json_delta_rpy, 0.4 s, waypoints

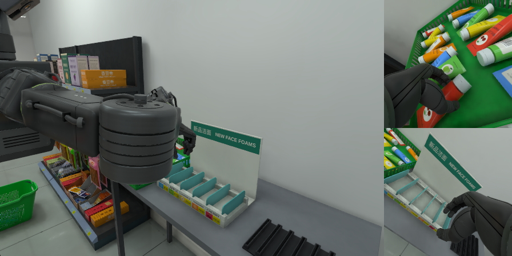R 417 -280 265, 0 0 -100, 100 0 0, 32, tips 13 17 104, 20 62 106, 5 61 105, -8 34 55, -18 33 50. L 466 249 25, -4 -15 -99, -98 -20 7, 33, tips 13 -16 105, 20 -62 105, 6 -62 105, -8 -34 51, -18 -33 46. Base. Camera -7 -740 535, 69 67 -28, 70 -71 1

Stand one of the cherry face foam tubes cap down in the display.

{"right": {"position": {"x": 13.1, "y": 26.1, "z": -1.8}, "rotation": {"roll": -0.5, "pitch": 2.4, "yaw": 0.0}, "thumb": {"thumb_x": -0.2, "thumb_y": -0.4, "thumb_z": 0.1}, "index": {"index_x": 0.0, "index_y": -0.1, "index_z": 0.0}, "middle": {"middle_x": 0.0, "middle_y": 0.1, "middle_z": 0.0}, "ring": {"ring_x": -0.1, "ring_y": 0.6, "ring_z": -0.5}, "little": {"little_x": 0.2, "little_y": -0.2, "little_z": -0.2}}, "left": {"position": {"x": 2.5, "y": -1.9, "z": 26.6}, "grip": 0.23, "thumb": {"thumb_x": 1.8, "thumb_y": -21.8, "thumb_z": -5.8}, "index": {"index_x": -1.2, "index_y": 11.2, "index_z": -2.8}, "middle": {"middle_x": -0.6, "middle_y": 11.3, "middle_z": -3.2}, "ring": {"ring_x": 0.0, "ring_y": 0.0, "ring_z": -2.0}, "little": {"little_x": 0.0, "little_y": -1.0, "little_z": -2.0}}}
